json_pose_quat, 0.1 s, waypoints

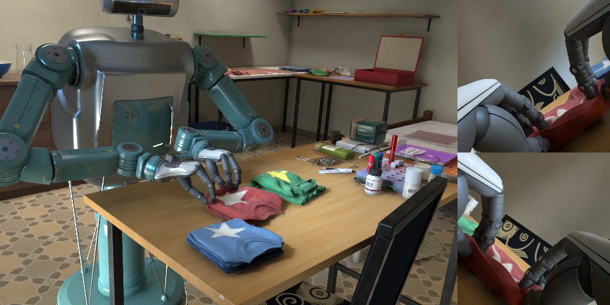R 495 -15 31, 50 42 -76, 70 33 64, 0, tips 9 41 123, 23 51 124, 3 57 126. L 468 78 30, 65 -4 -76, -76 -14 -63, 2, tips 16 -38 124, 26 -54 124, 5 -57 125. Base. Camera 1267 -648 440, -71 64 -28, 66 75 4
{"right": {"position": [0.495, -0.015, 0.031], "rotation": [0.114, 0.478, 0.808, 0.326], "gripper": 0.000, "thumb": [0.009, 0.041, 0.123], "index": [0.023, 0.051, 0.124], "middle": [0.003, 0.057, 0.126]}, "left": {"position": [0.468, 0.078, 0.030], "rotation": [0.210, -0.705, 0.620, -0.273], "gripper": 0.002, "thumb": [0.016, -0.038, 0.124], "index": [0.026, -0.054, 0.124], "middle": [0.005, -0.057, 0.125]}, "base": [0.000, 0.000, 0.000]}

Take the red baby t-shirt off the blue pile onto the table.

{"right": {"position": [0.494, -0.016, 0.029], "rotation": [0.113, 0.478, 0.808, 0.325], "gripper": 0.001, "thumb": [0.019, 0.069, 0.110], "index": [0.019, 0.034, 0.116], "middle": [0.005, 0.046, 0.120]}, "left": {"position": [0.467, 0.078, 0.029], "rotation": [0.212, -0.704, 0.619, -0.277], "gripper": 0.000, "thumb": [0.019, -0.067, 0.110], "index": [0.020, -0.039, 0.117], "middle": [0.005, -0.048, 0.120]}}
